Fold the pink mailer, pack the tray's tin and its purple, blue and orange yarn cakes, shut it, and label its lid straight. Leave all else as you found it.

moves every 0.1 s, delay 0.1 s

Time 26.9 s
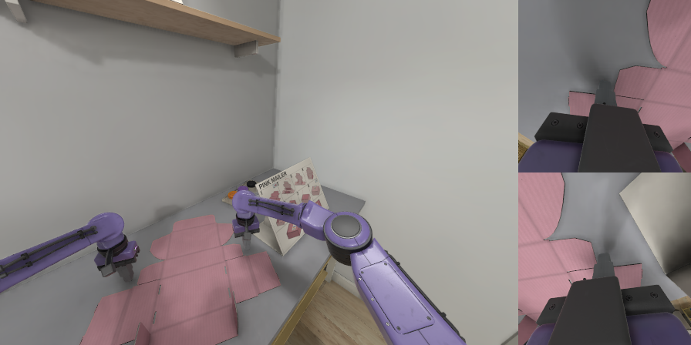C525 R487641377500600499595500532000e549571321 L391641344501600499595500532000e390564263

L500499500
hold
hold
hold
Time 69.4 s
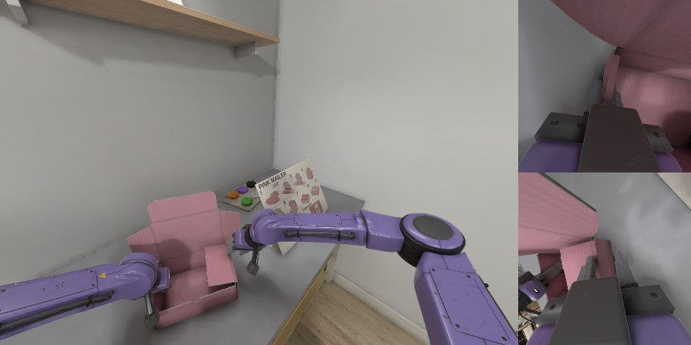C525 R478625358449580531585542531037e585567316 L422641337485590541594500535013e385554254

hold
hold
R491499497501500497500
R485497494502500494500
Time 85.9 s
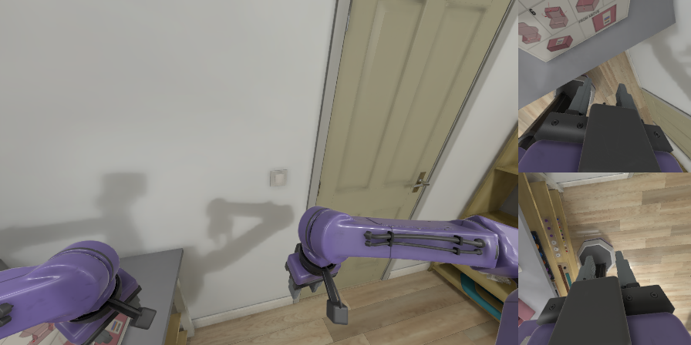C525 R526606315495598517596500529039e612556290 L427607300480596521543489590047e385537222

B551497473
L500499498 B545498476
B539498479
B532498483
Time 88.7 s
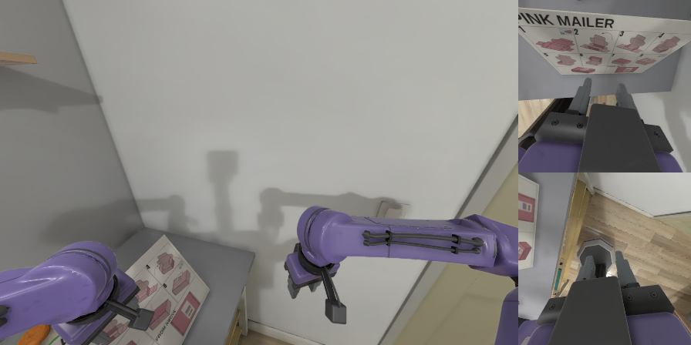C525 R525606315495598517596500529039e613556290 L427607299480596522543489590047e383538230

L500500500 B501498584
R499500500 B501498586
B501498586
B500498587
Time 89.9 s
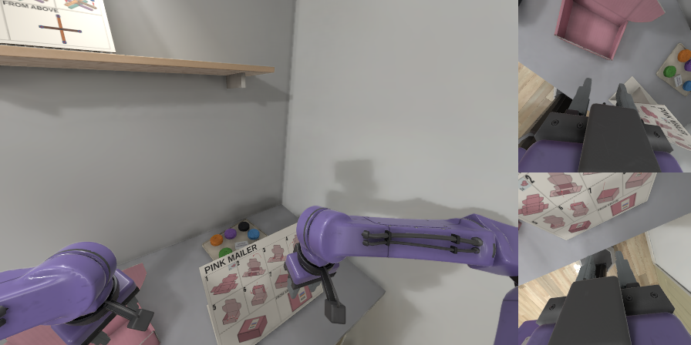C525 R525606315495598517596500529039e613556289 L427607299480596522543489590047e383538230

B502497580
B502497578
B502497574
R501500500 B502497572
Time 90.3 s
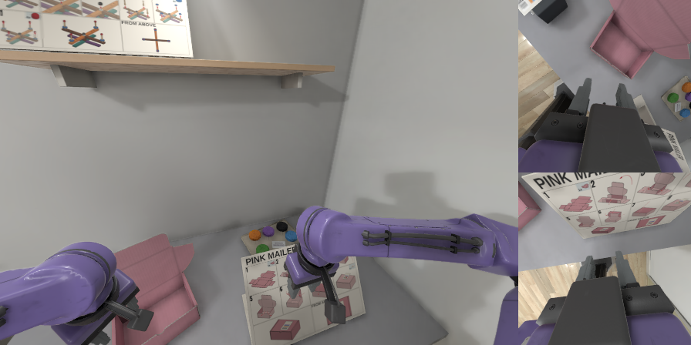C525 R525606315495598517596500529039e613556290 L427607299480596522543489590047e383538229

B501497569
B501497566
B501496561
B501496557
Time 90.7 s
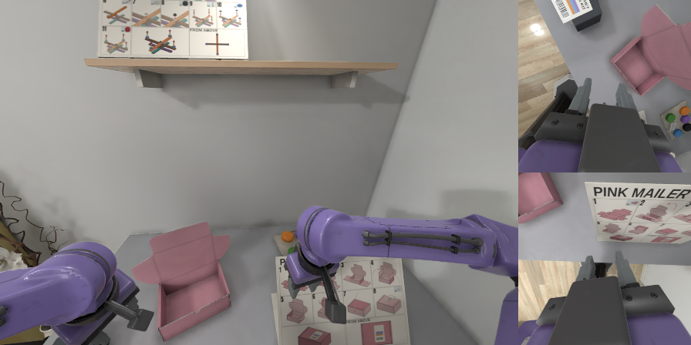C525 R525606315495598517596500529039e613556290 L427607299480596522543489590047e383538229

L501500501 B501496553
B501496549
B500496545
B500496540
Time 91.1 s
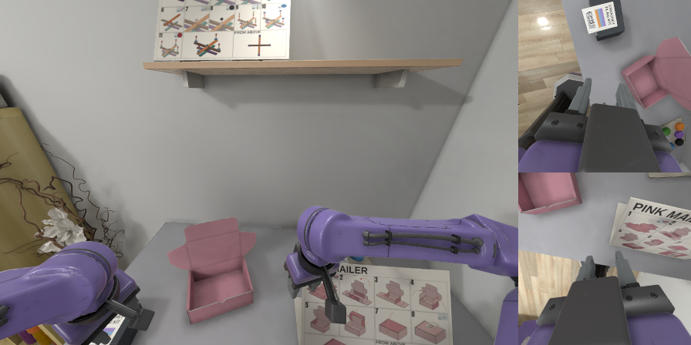C525 R525606315495598517596500529039e612556291 L427607299480596522543489590047e383538228

B500496534
R501500499 B500496530
B499496526
R501500500 B499496520
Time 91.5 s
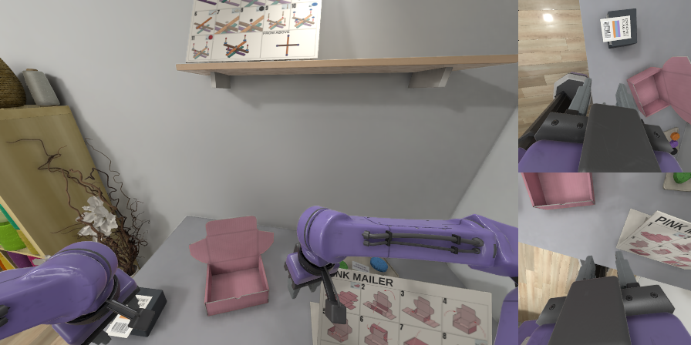C525 R526606315495598517596500529039e612556292 L427607299480596522543489590047e383538227

B499496513
L501499500 B499496508
R501500500
hold
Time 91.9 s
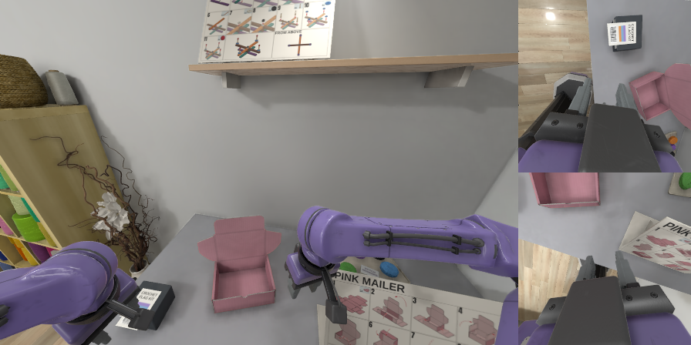C525 R526606315495598517596500529039e611556293 L427607299480596522543489590047e383538227

hold
hold
hold
R512501520502504500503 B500500500
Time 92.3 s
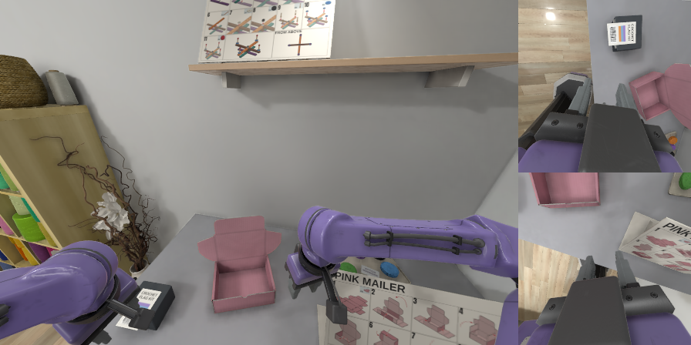C525 R526606315495598517596500529039e611556293 L427607299480596522543489590047e383538226

R524503540504509499506
R534506553504512499500
R536508554505512498500
R538510551505513498500
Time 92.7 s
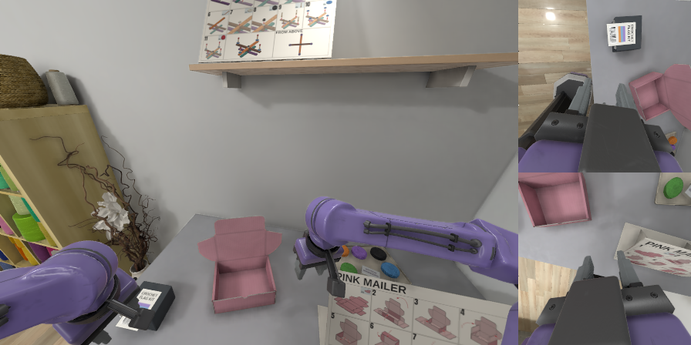C525 R534607329498598521598498519045e614560291 L427607299480596521543489590047e383538226

R538513549506513498505
R540517547506513498500
R542519546506513498503
R543522545506513498500
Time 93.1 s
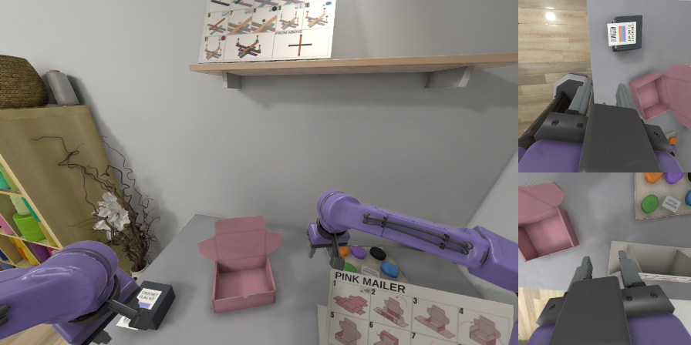C525 R549612348504596527600495502054e618566289 L427607300480596522543489590047e383538226

R543524543506513499500
R542526540506513498500
R543527538506513498505e503514499
R544529537506513498500
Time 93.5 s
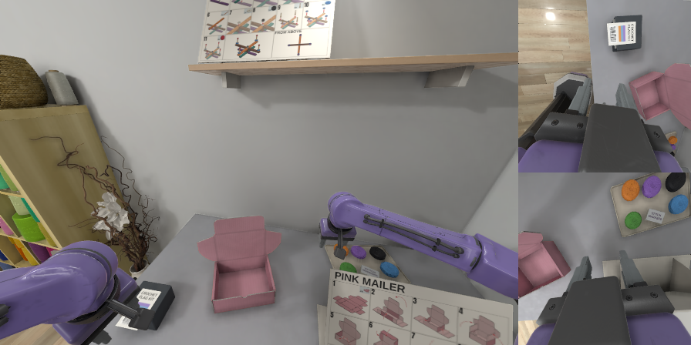C525 R565622363511594532599494485059e619571288 L427607299480596522543489590047e383538226

R545531536506513499503
R545532534506514498500
R545533532507514498503
R545534530507514498500
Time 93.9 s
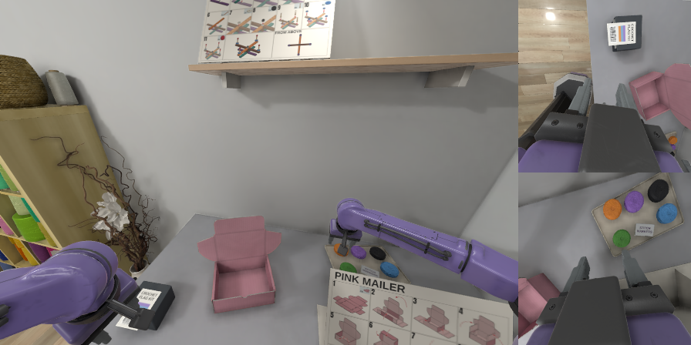C525 R581634376519591536594493468065e619574288 L427607299480596522543489590047e383538226

R545535529507514498503
R545535529507514498500
R546536528507514498503
R546536527507515499500
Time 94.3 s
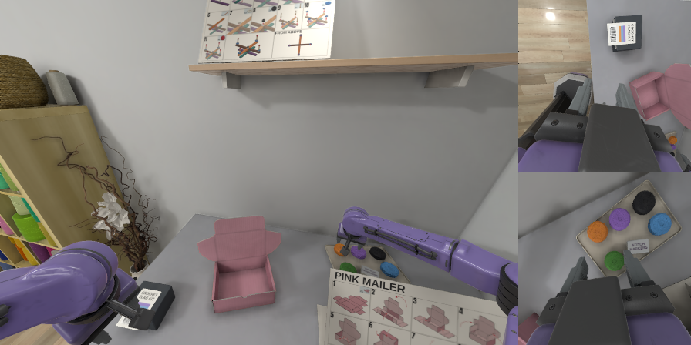C525 R598647388528588539587495450071e617575292 L427607299480596522543489590047e383538226

R546536525507516499504
R546536525507517498500
R544534523507516498500e478517525
R531525517506512498500e482515518
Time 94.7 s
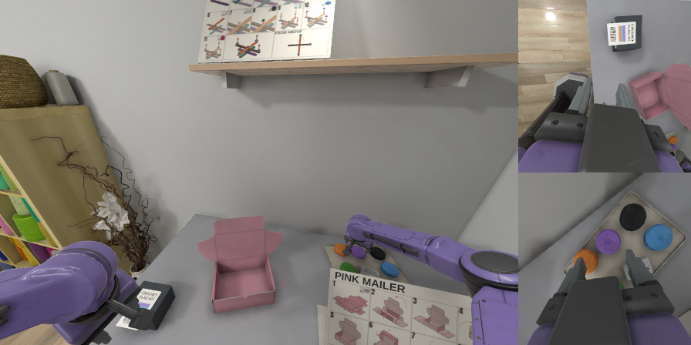C525 R616661397538584539574498433074e610577300 L427607299480596522543489590047e383538226

R517514509504507499500
hold
hold
R500499500
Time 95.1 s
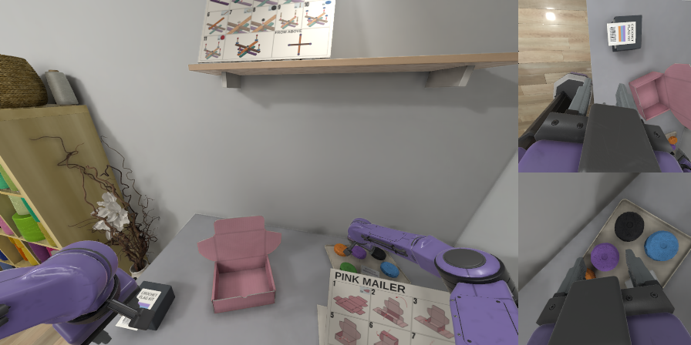C525 R622666400542582539568500427074e605581305 L427607299480596522543489590047e383538226

hold
hold
R503512505498500503500
R506524508495500505500
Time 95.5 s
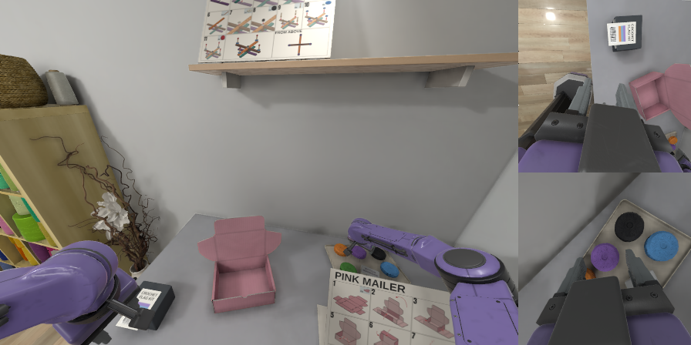C525 R622666401542582539568500427074e605581305 L427607299480596522543489590047e383538226

R506533509495500505500
R503533507497500504500
R502524503
R501512501
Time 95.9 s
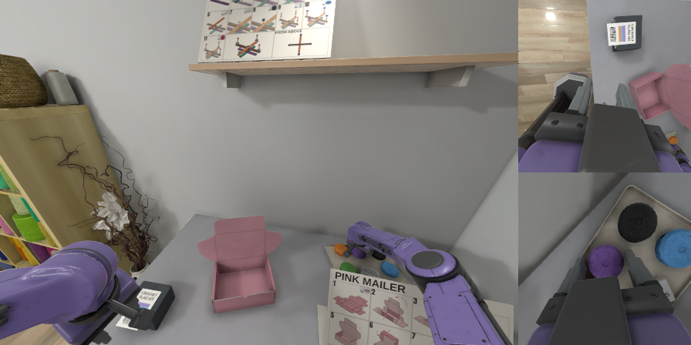C525 R624678403537587534568500427074e597589310 L427607299480596521543489590047e383538226

hold
hold
hold
R500500500500500500460
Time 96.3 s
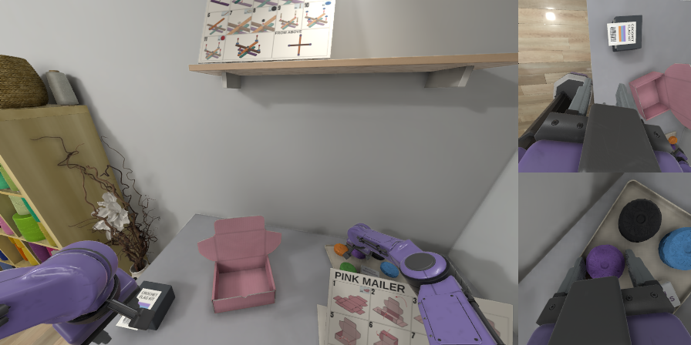C525 R624679404536587534568501427074e595591312 L427607300480596522543489590047e383538226

R500500500500500500460
R500500500500500500460
R500500499500500500490
R500500499500500500497
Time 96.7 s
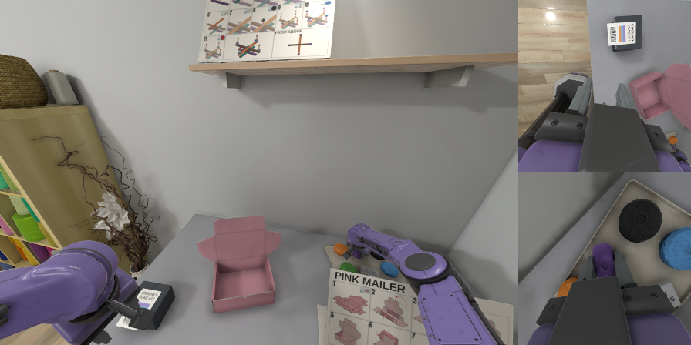C525 R624679404536587534568501427035e595591312 L427607299480596522543489590047e383538226

R500500500
hold
hold
R500489500
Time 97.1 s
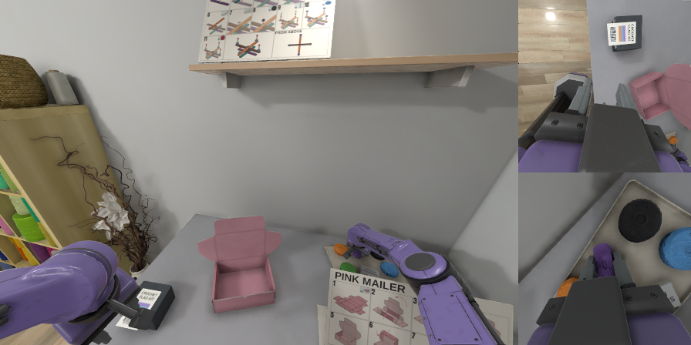C525 R624679404536587534568501427032e595591312 L427607299480596522543489590047e383538226

R500469500
R500463500
R499475499
hold
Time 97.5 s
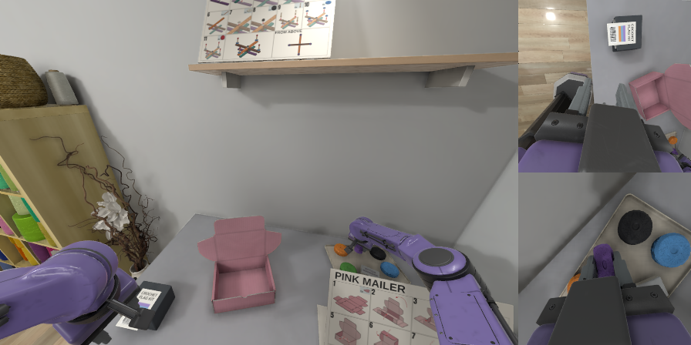C525 R624670404536586535568501427032e599585310 L427607299480596521543489590047e383538226

hold
hold
R480492493499496500500e512491491
R459483485499493500500e520482484 Le500500500
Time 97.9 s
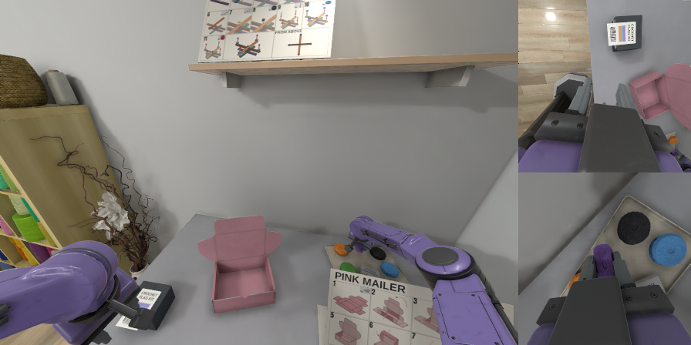C525 R624669403536587534568500427032e600584309 L427607299480596521543489590047e383538226

R444477481500490500500e522479481
R443478479500490500500e517483484
R442480480500490500500e512487488
R442482480499490500500e508489491
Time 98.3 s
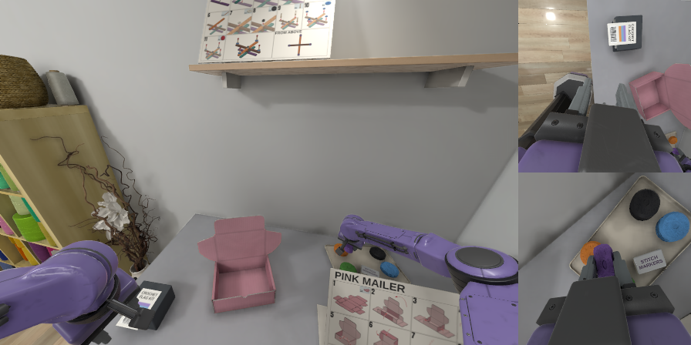C525 R604661397532587539577500436032e607578304 L427607300480596522543489590047e383537227

R442484480499490500500e504491495
R441485480499490500500e501493498
R440486480499490500500
R440487480499490500500
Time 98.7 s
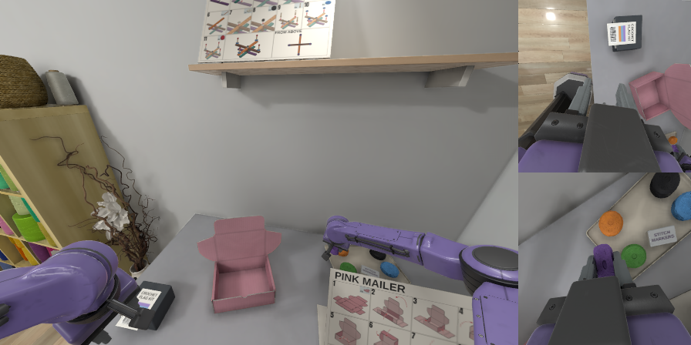C525 R582655389527587542584500446032e609574301 L427607299480596521543489590047e383538226

R440488480499489501500
R440490480499489501500
R440491481499489501500e485493512
R440492482499490500500
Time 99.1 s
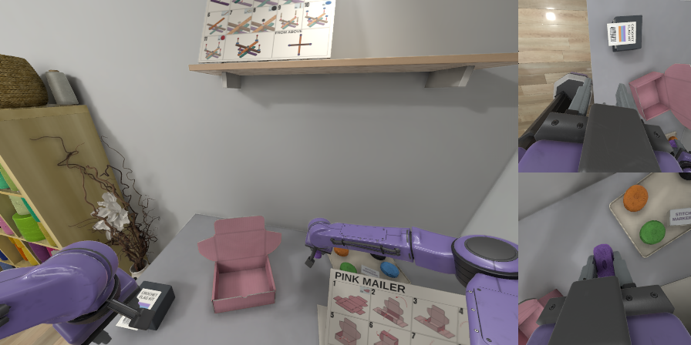C525 R560650382520587545591500459032e606571304 L427607299480596521543489590047e383538226

R440494482499489500500
R439494483500489500500
R439496483500489500500e471492517
R439497484500489501500e468495517
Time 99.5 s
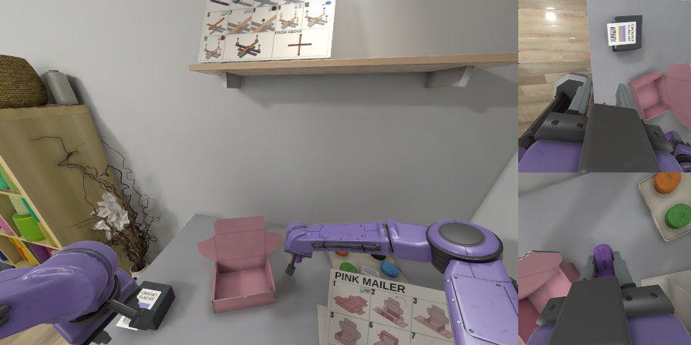C525 R537648375514587547596499472032e597567310 L427607299480596521543489590047e383538226

R439500485499488501500e465497517
R438501486499488501500e462497516
R438503488499488500500e460500515
R438505489500488500500e457504514
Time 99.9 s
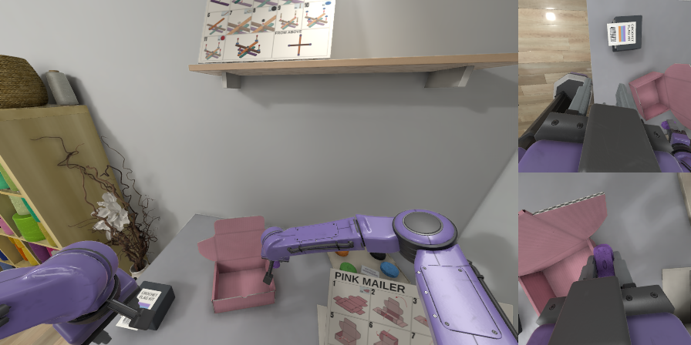C525 R513648369507588548599500487032e584565316 L427607299480596522543489590047e383537226

R438507491500487500500e456507512
R438509492499487501500e457507509
R439511494499487501500e457512507
R441515498500487501500e456516505
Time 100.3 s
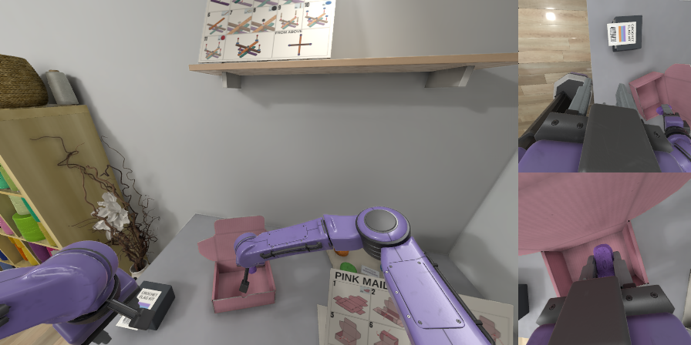C525 R490651366499588547600499503032e567567321 L427607299480596522543489590047e383538226

R453528504501489501500e463523503
R468542510502493501500e468532502
R484554515503496501500e476536501
R494556516503498501500e482537498
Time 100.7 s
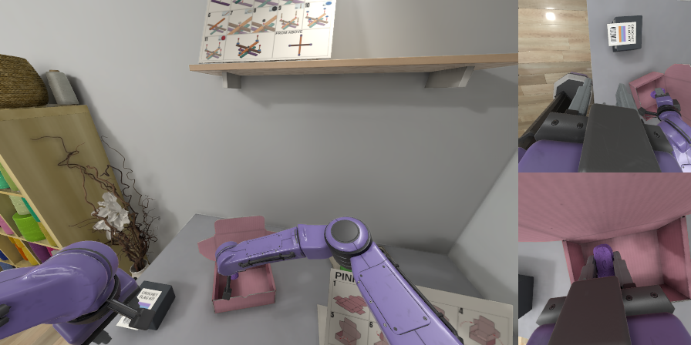C525 R474663367493588547599499515032e552576323 L427608300480596522543489590047e383538227

R500546512
R502531506
R502516502
R501506501501500500536
